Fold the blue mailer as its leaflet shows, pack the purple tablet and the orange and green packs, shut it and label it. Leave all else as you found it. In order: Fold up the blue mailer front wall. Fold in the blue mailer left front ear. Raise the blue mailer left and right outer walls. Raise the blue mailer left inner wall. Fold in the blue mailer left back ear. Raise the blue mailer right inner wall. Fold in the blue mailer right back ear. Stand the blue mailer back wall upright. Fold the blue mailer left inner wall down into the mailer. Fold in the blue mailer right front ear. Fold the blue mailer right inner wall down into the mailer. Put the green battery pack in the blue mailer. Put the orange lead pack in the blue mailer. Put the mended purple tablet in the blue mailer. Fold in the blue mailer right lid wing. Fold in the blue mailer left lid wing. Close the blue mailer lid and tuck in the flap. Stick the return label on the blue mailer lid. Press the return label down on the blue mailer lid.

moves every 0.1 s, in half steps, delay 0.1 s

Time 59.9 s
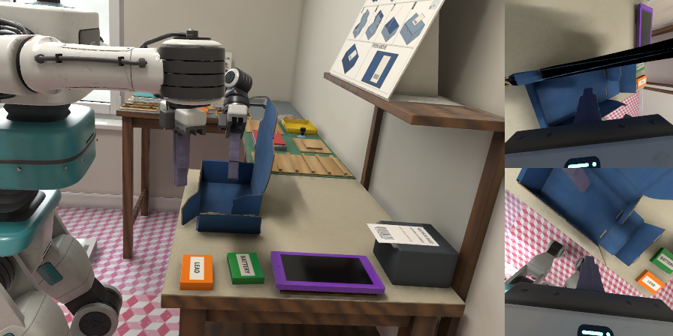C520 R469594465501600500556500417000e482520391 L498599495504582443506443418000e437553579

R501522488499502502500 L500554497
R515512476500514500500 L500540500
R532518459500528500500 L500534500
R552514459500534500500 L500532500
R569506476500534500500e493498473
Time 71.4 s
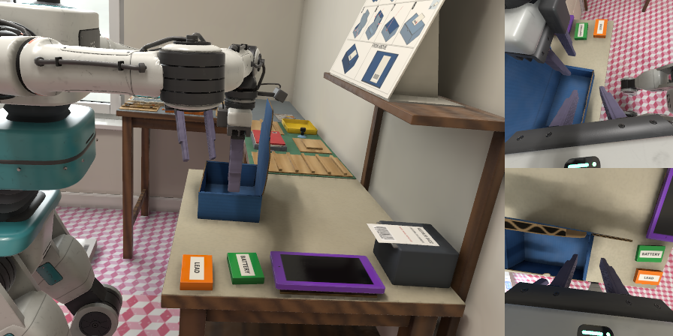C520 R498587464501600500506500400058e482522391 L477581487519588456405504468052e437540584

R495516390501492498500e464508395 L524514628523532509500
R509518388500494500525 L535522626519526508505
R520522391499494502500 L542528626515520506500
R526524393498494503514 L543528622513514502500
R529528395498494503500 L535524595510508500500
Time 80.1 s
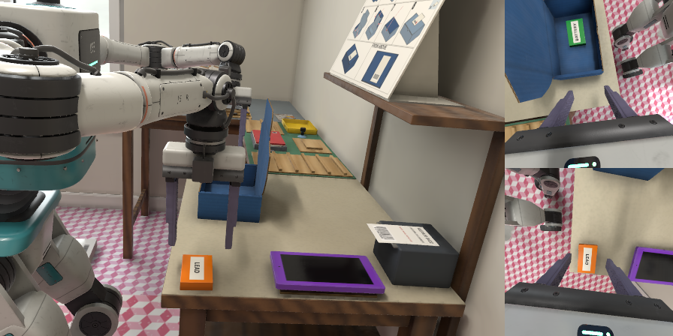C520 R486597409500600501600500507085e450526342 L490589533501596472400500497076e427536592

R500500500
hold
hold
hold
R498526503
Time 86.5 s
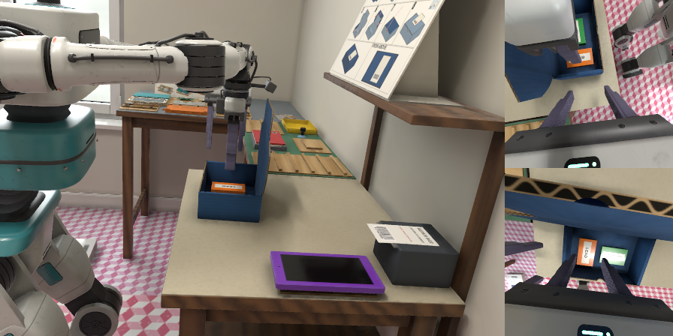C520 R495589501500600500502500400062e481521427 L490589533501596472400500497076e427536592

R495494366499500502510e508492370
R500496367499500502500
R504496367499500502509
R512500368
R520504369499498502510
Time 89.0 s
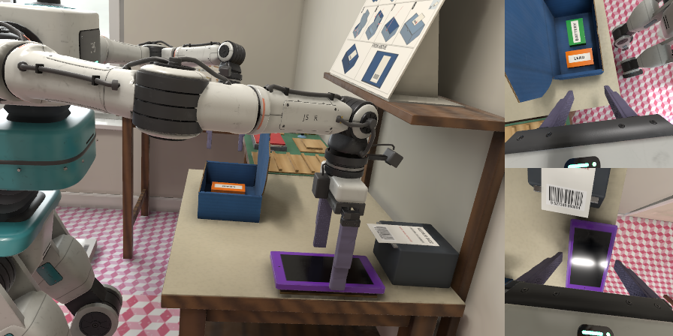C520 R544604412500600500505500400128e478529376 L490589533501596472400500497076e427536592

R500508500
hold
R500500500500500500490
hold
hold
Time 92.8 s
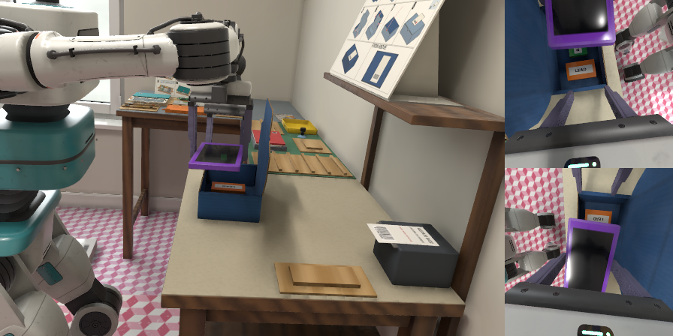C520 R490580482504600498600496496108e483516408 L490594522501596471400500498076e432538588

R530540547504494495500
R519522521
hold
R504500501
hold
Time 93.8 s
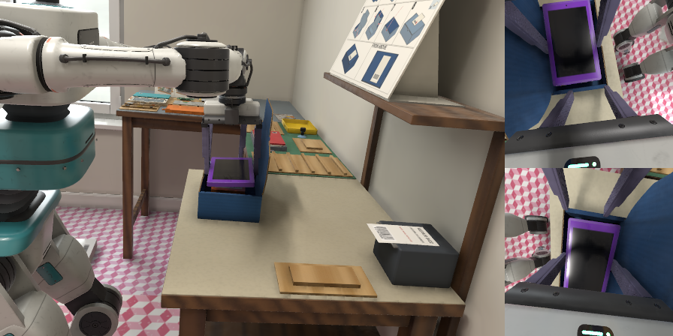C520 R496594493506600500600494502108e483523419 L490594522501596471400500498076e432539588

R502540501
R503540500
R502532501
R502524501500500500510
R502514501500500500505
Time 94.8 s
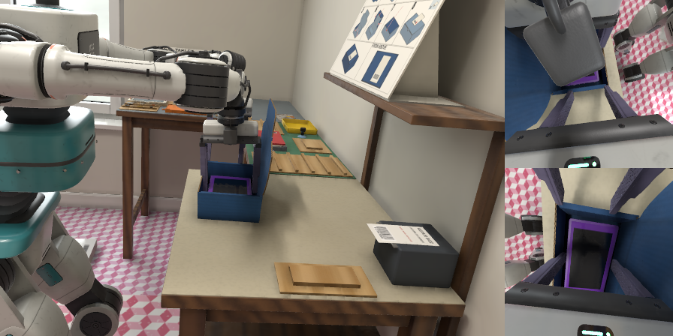C520 R496604494506600501600494502112e483529419 L490594522501596471400500498076e432539588

hold
R502476501
R502450501499500502460
R500434500499500502460
R499436492500500500460
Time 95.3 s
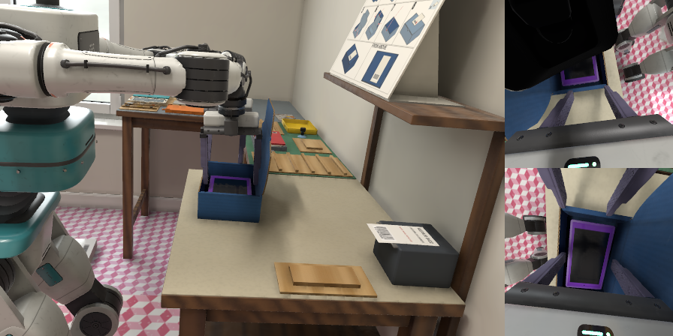C520 R496596494506600500600494502113e483526419 L490594522501596471400500498076e432539589

R490454449501500498500
R478474400502500497460e505478390
R478482376504500498478e497484364
R486484372503500500500e485492363
R504486372501502498500e473498370
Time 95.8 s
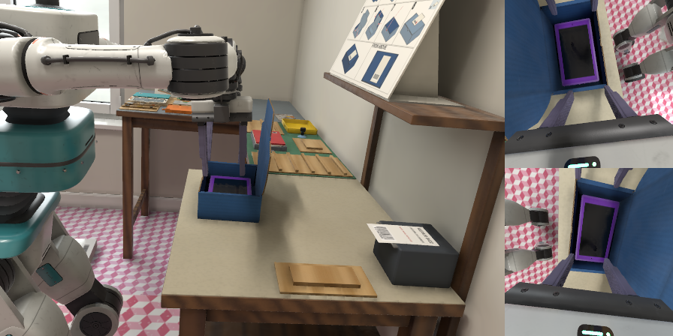C520 R492586472509600503600491502071e483520399 L490594522501596471400500498076e432539589

R521488375501502498500e461496376
R552492387504502498500
R581494405508502499500
R605496430514502501500
R618496459526504499500
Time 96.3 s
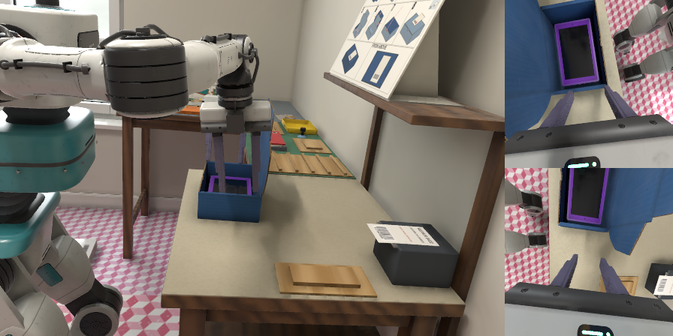C520 R504583443512599509599488500055e473520368 L490594522501596471400500498076e432539588

R619498489543506499500
R608498514560510499500e476540465
R572502537570516499500e466550458
R531506552573520498500e456554451
R497508555563522501500e454550454
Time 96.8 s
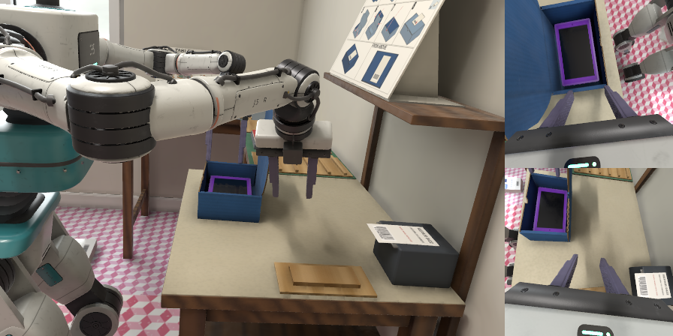C520 R529582445515583554599492485055e466530358 L490594522501596471400500498076e432539589

R482508549548518505500
R484506533528510503500
hold
hold
hold
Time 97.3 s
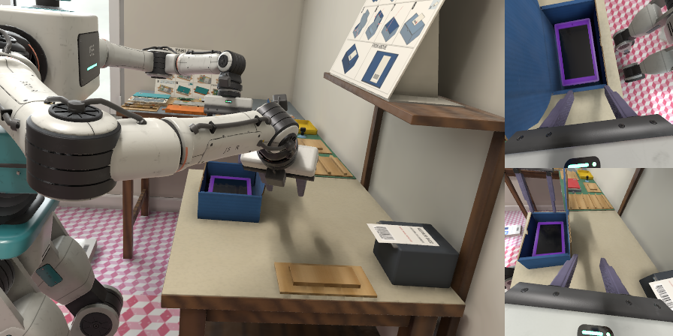C520 R526583453521564574596499474055e459538350 L490594522501596471400500498076e432539588

hold
hold
R503504502
R504504501
R504504501
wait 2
R479502502499492502500
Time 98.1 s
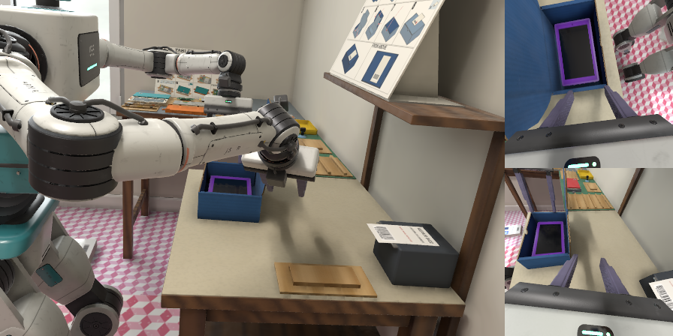C520 R526583453521564574596499474055e459539351 L490594522501596471400500498076e432540588

R457502508499484502500
R452504519500480500500
R454502536502480501500
R459502554502480501500
R466500564502480501490
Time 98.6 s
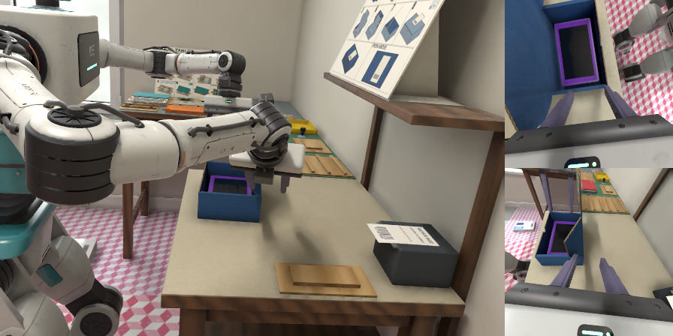C520 R516584457510564576599500488054e458540350 L490594522501596471400500498076e432539588

R478500565500480500500
R486500564500482500466e537502544
R500496554502490501500
R513494544502496501467
R516496529
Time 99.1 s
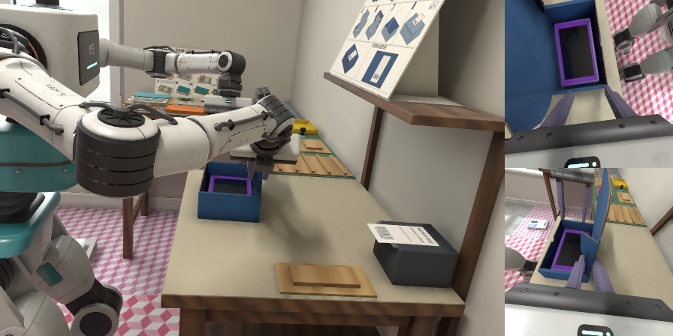C520 R512583472499564577600499502012e467541360 L490594522501596471400500498076e432539588

R511500523502500501540
R507504517502502501540
R502504514502502501540
R503506507500500500540
R504504501500500500533
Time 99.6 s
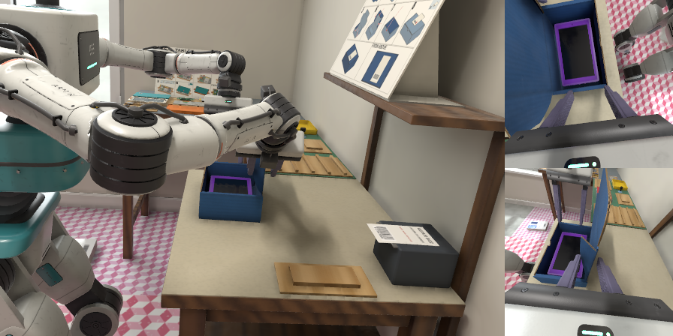C520 R514582475498564577600500502047e469541364 L490594522501596471400500497076e432539589

hold
hold
hold
R500502500
R493502500
R486502499
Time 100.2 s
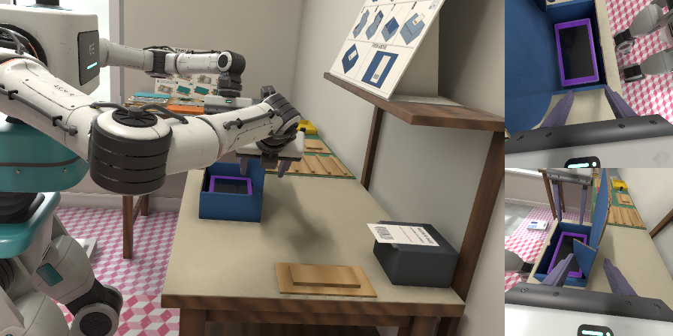C520 R514582475498564577600500502074e469542364 L490594522501596471400500497076e432539589

R481502499
R479500492 L499524502
R483494473 L499500504
R492488450 L503476517504502501478
R498482427 L519464556501500498500
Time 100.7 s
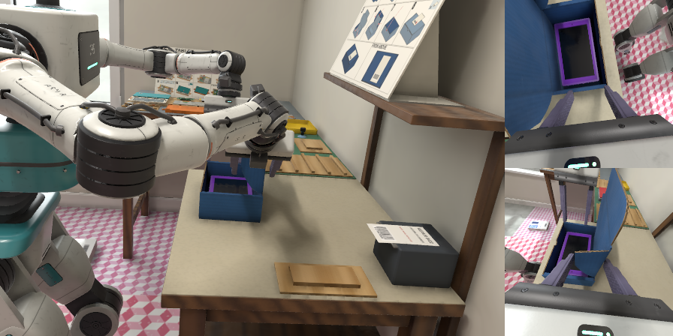C520 R509582472499564577600500502074e466541359 L490594523501596471400500497076e432539589

R494482419494500501500e463480456 L537468593498498499500
R469512441472502502500e482466474 L556478604
R441542472448504504503e512458504 L574482595
R436550500437502502500 L591484573498500499500
R443544518437498499500 L605486546492498497500
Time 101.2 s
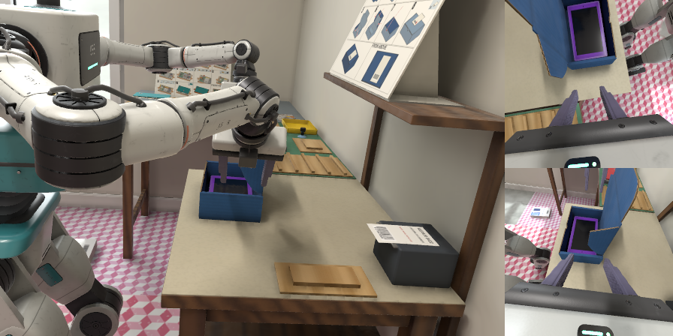C520 R502583457499578563600501500074e461534352 L502586544501596470400500497054e432535589

R461532524450496498500 L612490509476490492500
R476520522465496497500 L608492474459482488500
R486524517483498500500 L573496444446474486500e509530484
R493534513 L530498428441468487500
R497536508500500500500 L497500439451472492500
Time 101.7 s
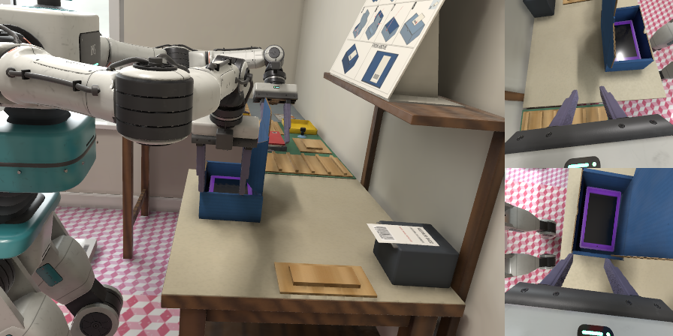C520 R492592461500596528600500502077e475528370 L528583543511583445401503485054e445537577

R498532503 L481500454465482497500
R500528500 L485500472481490499500
L494502491493496500500
L501502498
hold
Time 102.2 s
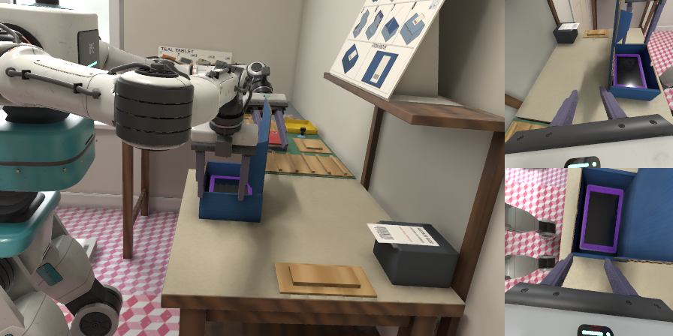C520 R492594463499596529600500502076e475530370 L525583533524564427405500469054e434547584

hold
hold
hold
L504504501
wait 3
L476502500499508502500
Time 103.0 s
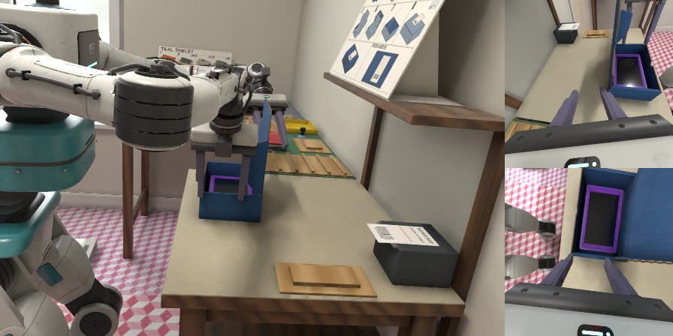C520 R492594463499596529600500502076e475530370 L525583533524564427405500469054e435547584

L452502495499516502500
L448502483500520500500
L457502467500520500500
L463500449499520502500
R500528500 L470500436499520502491
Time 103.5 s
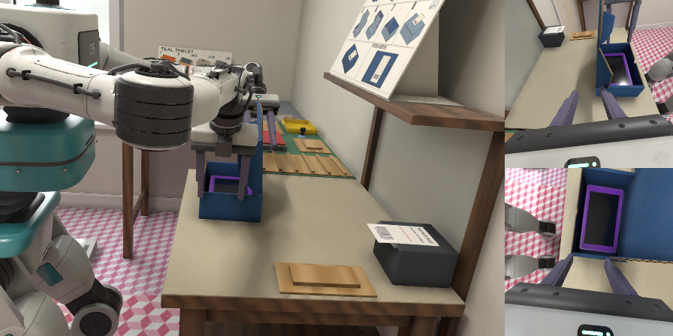C520 R492594463499596529600500502076e475530370 L515584530514565425402501482054e431548586

L480500432499520502500e522500484
L488500437499518502467e530498479
L503496448497512500500e528500478
L516496460497504500463
L519496474
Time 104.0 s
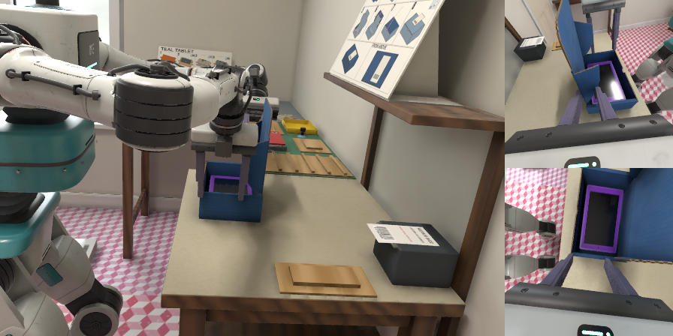C520 R492594463499596529600500502076e475530370 L510583515502565424400500497023e436549582

L511500481499500502540
R499528502 L509504484499500502540
L505504486499500502540
L504504488499500502540
L504504498500498500540
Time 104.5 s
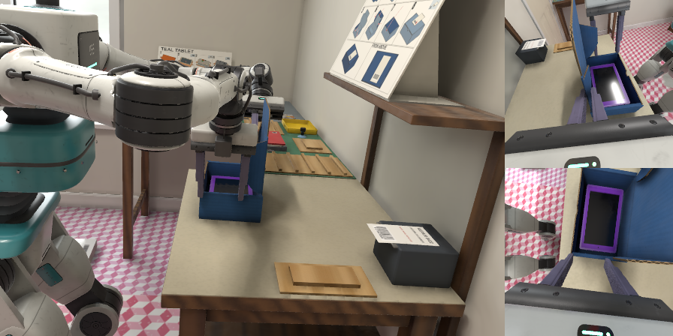C520 R492594462500596529600500501076e475530370 L513582511501564423400500498023e439548579

L503504502500498500530
hold
hold
L502502501
L494502501
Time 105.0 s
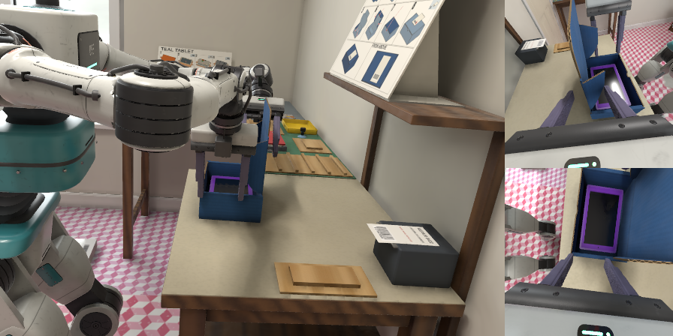C520 R492594462500596529600500501076e475530370 L513582511502565424400500497075e439549580

L486502502
L479500502
L478500506
L482494529
L490488552
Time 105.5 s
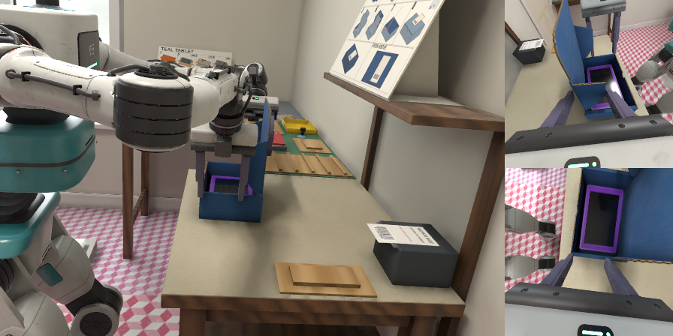C520 R492594462500596529600500501076e475530370 L508582512502565424400500497074e434549584

L496484574
L499474580
L503434557503498502500e502458511
L508396523511494505500e518440503
L514378498516490509500e531430491
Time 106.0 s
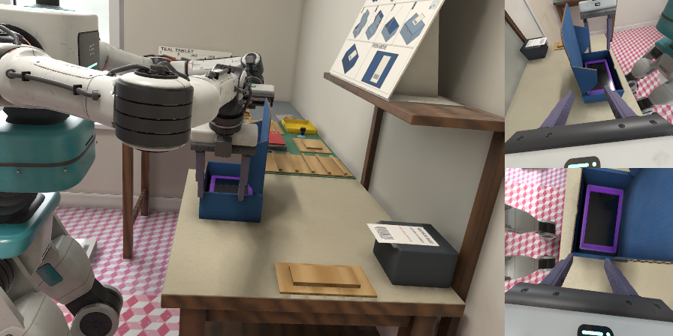C520 R492594462500596529600500501076e475530370 L507570529503566425400499496074e433540587

L521380485521486512500
L532392469533478516500
L543410450543470519504
L555440434552462517500
L561472426558458515506
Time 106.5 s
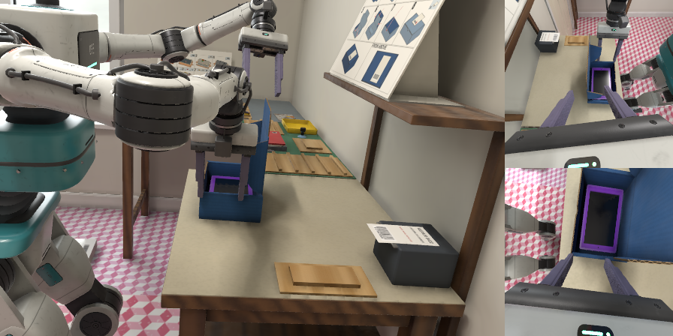C520 R492594462500596529600500501076e475530370 L513543522505583444403491478074e445521577

L556502432553462509500
L546520447542472503500
L529520474524484500500
L513510492
hold
